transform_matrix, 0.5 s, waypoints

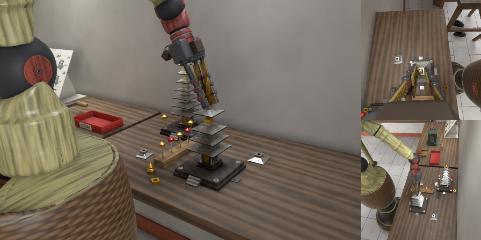R 494 -97 231, -1 -42 -91, -100 1 0, 19. Base. Camera -257 -604 514, 73 59 -35, 61 -79 -5
matrix: -0.004 -1.000 -0.005 0.494 -0.907 0.006 -0.421 -0.097 0.421 0.003 -0.907 0.231; gripper: 0.019
base: 0.000 0.000 0.000

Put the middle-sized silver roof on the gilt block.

matrix: -0.009 -1.000 -0.005 0.494 -0.910 0.010 -0.414 -0.097 0.414 0.000 -0.910 0.211; gripper: 0.032
